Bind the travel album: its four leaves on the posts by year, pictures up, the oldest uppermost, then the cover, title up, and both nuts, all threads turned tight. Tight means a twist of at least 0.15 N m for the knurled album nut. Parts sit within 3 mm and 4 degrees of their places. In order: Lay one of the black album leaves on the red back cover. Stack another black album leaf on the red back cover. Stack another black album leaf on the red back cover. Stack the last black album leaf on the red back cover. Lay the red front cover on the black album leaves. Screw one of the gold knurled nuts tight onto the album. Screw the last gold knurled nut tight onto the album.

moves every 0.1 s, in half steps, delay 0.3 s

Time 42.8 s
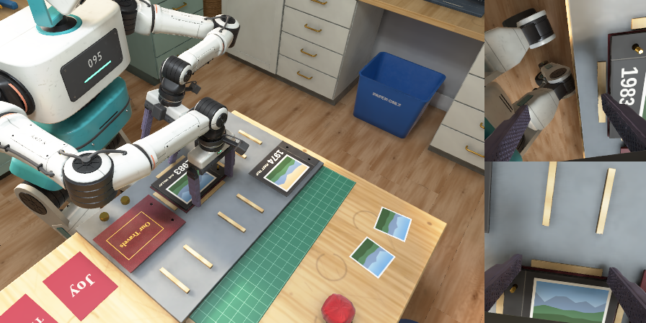C547 R486713422500600500437500422124e435639368 L444711456472595483578512438104e492657536

R537486470492500477500 L597488534499500487500
R534484473492500477500 L599486529499498483500
R531484477493500479500 L602486525498498481500
R529484482492500482492 L604486525497500479500
R526488484490500489500 L604488520499498478500e491480524
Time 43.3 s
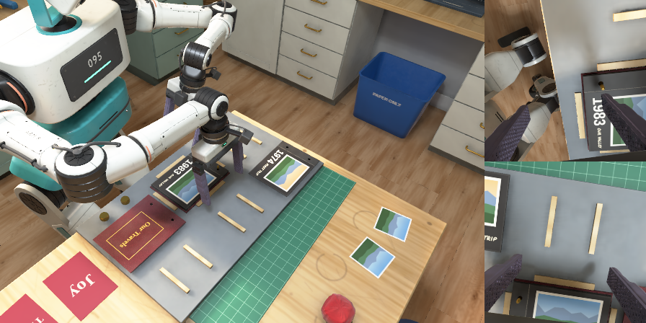C547 R494703416512599495438503421124e433634366 L463705463479596483578506438104e489651548

R523492487490500493500 L603492518501498478500e495480513
R522496490492500497500 L603498514502500481500
R521498493492500502496 L606500510504500485500
R521502497492502506500 L607504508507498490500
R520508500493502508500 L605508504508498494500
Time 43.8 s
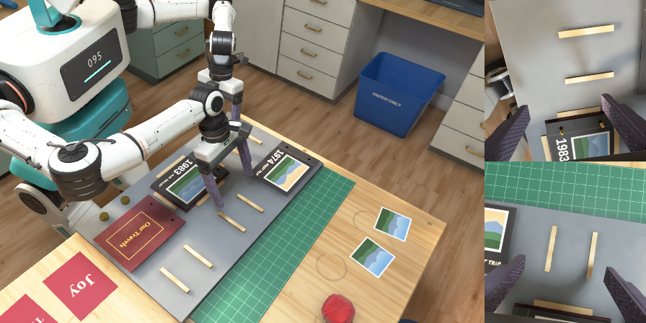C547 R501700411525596488439506421114e433631365 L488702469495598481579492439104e486645556

R517510503493502510500 L604510500512500497500
R516512506493500510496 L602512497512500501500
R518512509493500508500 L603512494511500504500
R519510513493500503500 L603512490511502506500
R517508517494500501500 L595510487511502504500
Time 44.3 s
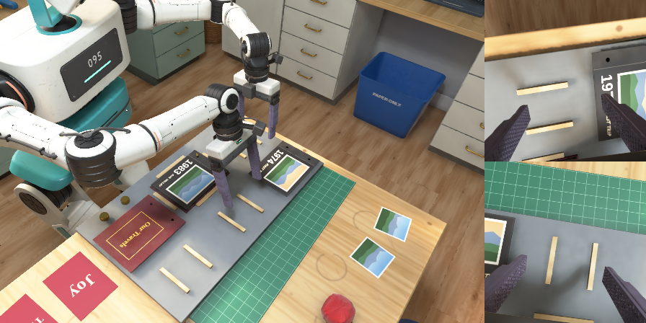C547 R507700410521596481438498421110e438631374 L517703472504599487578489439104e490645549

R517506517493500499500 L589506483509500500500
R514504516493500499500 L577504486507500497500
R513502514495500498497 L562502487505500496500
R509500509 L540500490
hold
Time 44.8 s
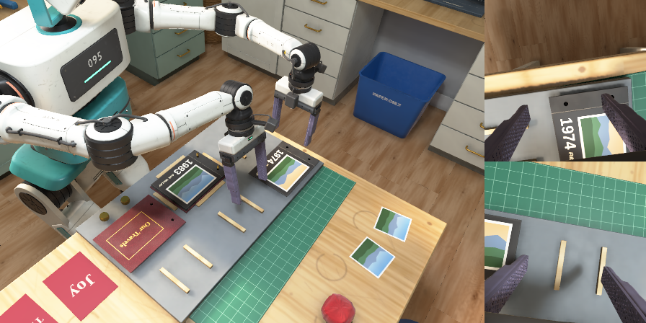C547 R512703414516595474438489422106e443632384 L546706469498600498578500437104e495643525

hold
hold
hold
hold
R501510502 L499512498
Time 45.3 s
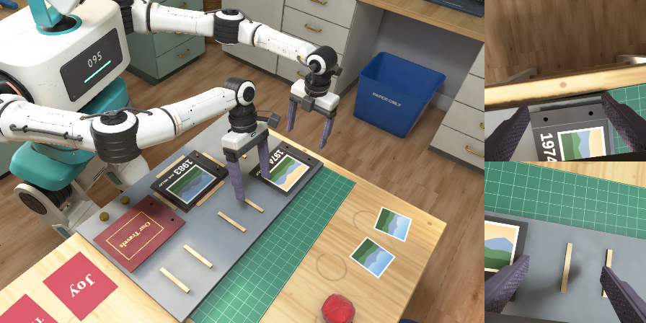C547 R513703416517594471438488423103e444633388 L555706468500600500578500437104e495641513

R501522502 L499524498
R500532500 L501534497
R499536498 L499538498
R500536500 L499536498
R500528500 L500528500
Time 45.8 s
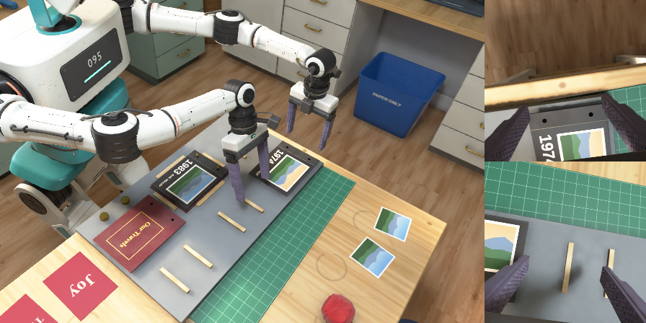C547 R514706416517594472438488422103e444634388 L555708467500600500578500437104e495642513

R500518500 L500520500
R500514500 L500512500
R502508504 L499506498
R505502506 L496502495
R507500510502500499500 L494500492498500501500
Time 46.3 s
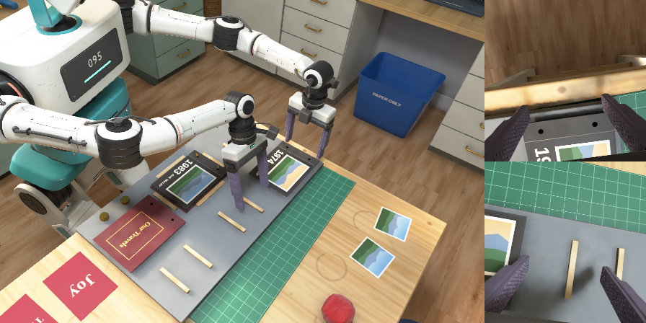C547 R514714416517594472438488422103e444638389 L555717467500600500578500437104e495646512

R510498513504500498500 L492500493497500503500
L494498492
R506494508 L493494490
R504484509 L493486490
R504474509 L494478492
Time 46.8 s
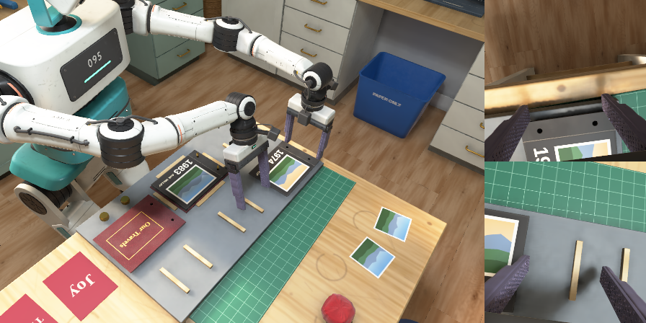C547 R515715417517595472438488423102e445639391 L554718467500600499578500438104e495647512

R504468509 L494470492
R505468506503500497500 L493468490
R505474506 L493474490
R503482507 L493484490
L493492490
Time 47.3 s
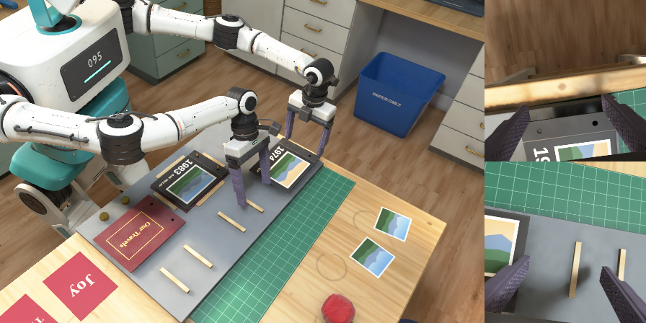C547 R515710417517595472438488423102e445636391 L554713467500600500578500438104e495645513

hold
hold
hold
R486498504 L476498487
R466498498 L456498481
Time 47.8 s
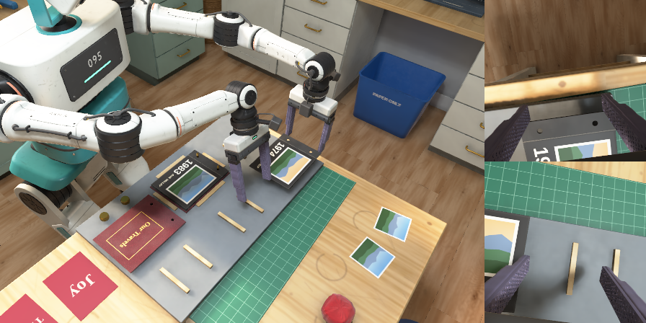C547 R515707417517594472438488423102e445635390 L554710467499600500578500438104e495643513

R444498493 L434498476
R429498489 L417498472
R420500489 L405500471
R415500489 L402500470
R414500487 L402500470
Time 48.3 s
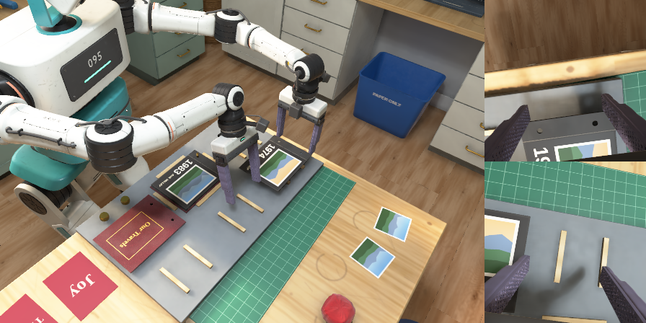C547 R505707415517594472438488423102e442633383 L545710464500600500578500438104e495644519

R414498487 L402500470
R416498486 L402500470
R416498486 L402500470
R416498486 L402500470
R414500487 L402500470
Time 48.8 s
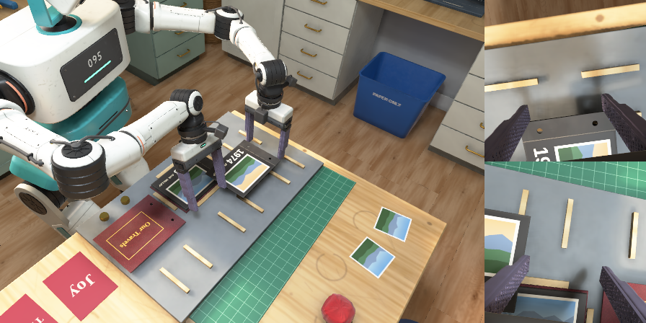C547 R481707409518594472438488423102e433631366 L521710458501600500578499438104e495647529

R414500487 L402498470
R416500486 L403498472
R422498488 L408500472
R429498489 L415500473
R446498492 L433500478
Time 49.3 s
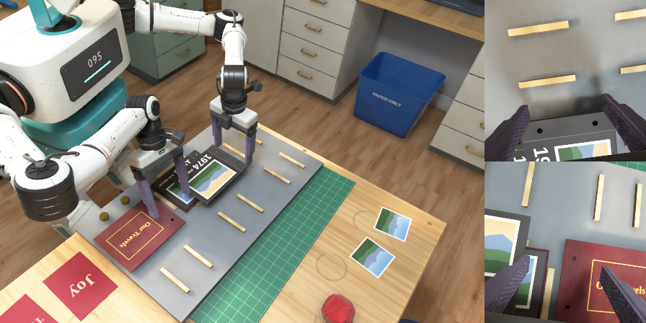C547 R458707404518594472438488423102e423630354 L497710453501600500578499437104e494649528

R466500498 L452500482
R487500501 L473500488
R500498504
hold
hold
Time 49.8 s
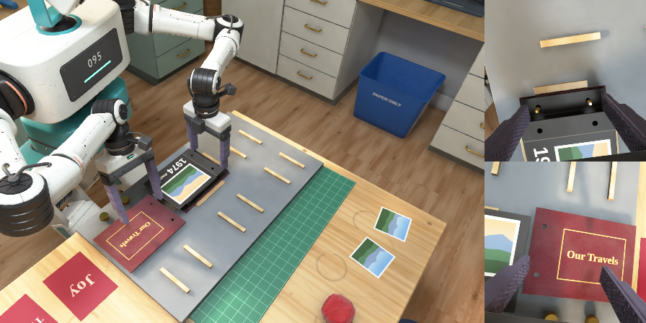C547 R442708400517594472438488423102e415631347 L482710449500600500578500437104e495650523

R513498514e510492508 L497498499
R519498522 L505498506
R523498527503498497500 L510500513
R524500528 L511502515
R523502525 L507504510
R518504520 L503506505
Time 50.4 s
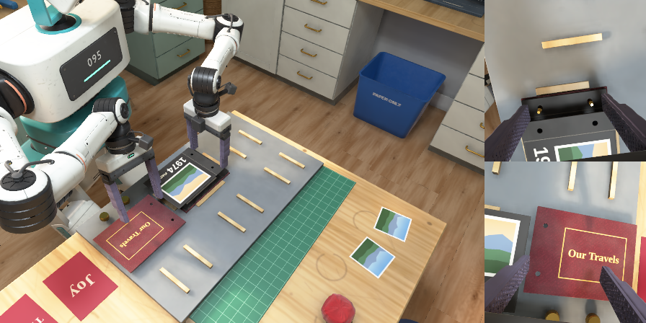C547 R443708401516594472438488423102e416630348 L482710450500600500578500437104e494650524

R512506512 L497508499
R509508509 L495510494
R508512507 L492512493
R508512507 L492512493
R508506507 L492508493
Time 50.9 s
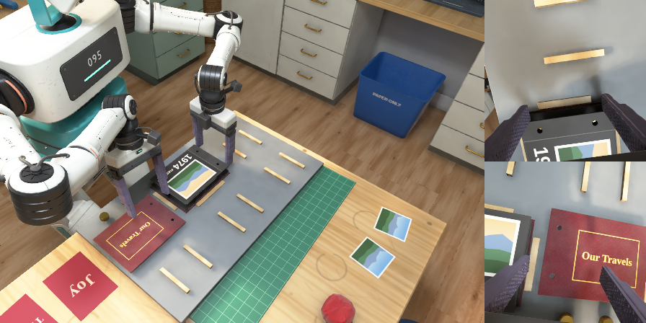C547 R446709405517594471438487422102e421631352 L486712454500600500578500437104e494650529

hold
hold
hold
R506500508 L494500492
hold
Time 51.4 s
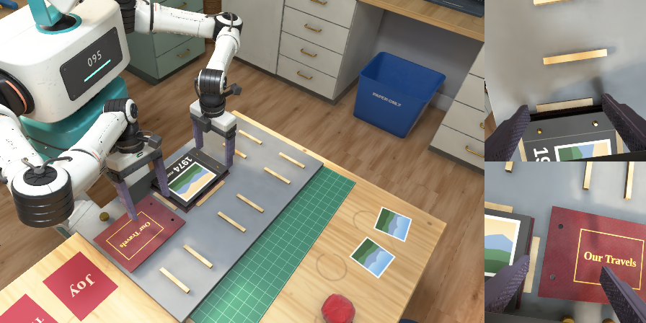C547 R446711405517594472438487422102e421632352 L485714454500600500578500438104e494652529

R506504508 L494504492
R505506506 L494508492
R501504502504500498500 L497506497498500501500
R496502495502500499500 L501502502500500500500
R495500494 L502500504
R495500494 L504500505
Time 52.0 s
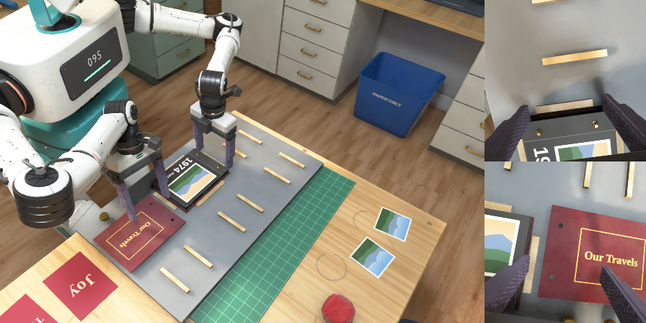C547 R446712405517594471438488423102e421633352 L486715454500600500578500437104e494652529

R498500496500500500500
L501500502
hold
hold
R500486500 L500476500
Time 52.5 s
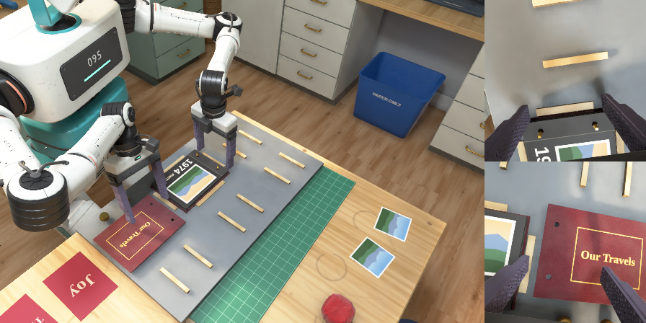C547 R445713404517595472438488422103e420633351 L486715455500600500578500437104e494652530

R501476497500500500503 L497454499
R502472481503500501500 L479448497498500501500
R507474464504500500505 L455456494495500503500
R515478447506500499500 L432466485487500500500
R521482440506500499500 L414476480479500498500
R523482441506500495500 L406482473477500502500
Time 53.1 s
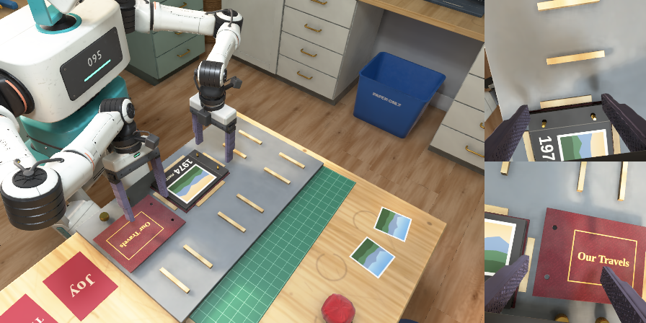C547 R445708402517595473438488422106e417630349 L484708455500600499578500437104e494649529

R523482445505500491505 L406482469478500504500e502504481
R522484452504500489500 L408484463482500508500
R522488461504500489500 L408488459486500513500
R522494466504500494500 L411492451493500519500
R521502470504500500505 L414498447500502520500
